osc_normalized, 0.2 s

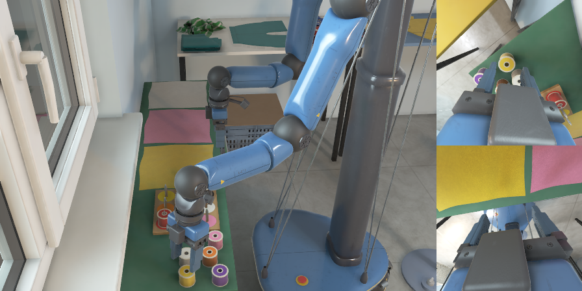R 386 -52 816, 0 0 -100, 0 -100 0, 94. L 509 515 821, 10 10 -99, 70 -71 0, 54. Base. Camera 480 1312 1682, -5 -83 -55, -100 7 0

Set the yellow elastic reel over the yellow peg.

[0.000, 0.000, 0.000, 0.000, 0.000, 0.000, -1.00, -0.013, 0.033, -0.104, 0.000, 0.000, 0.000, -0.15, 0.000, 0.000, 0.000]
